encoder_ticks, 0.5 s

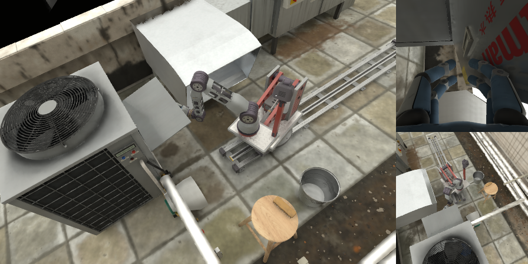R joints 61 46 133 4 -97 0, 573 -559 643, 41 -90 13, -5 12 99, 23, tips 19 -18 146, 18 21 148, -18 19 147, -18 -18 147. Torso joints 43. Base. Camera 1162 576 2033, -33 -47 -82, -68 72 -14
2747,2576,3561,2094,945,2047,23,19,-18,146,18,21,148,-18,19,147,-18,-18,147,43,0,0,2048

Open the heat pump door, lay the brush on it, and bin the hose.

2720,2642,3572,2179,950,2063,27,19,-19,146,18,23,147,-18,20,147,-18,-18,146,43,0,0,2048
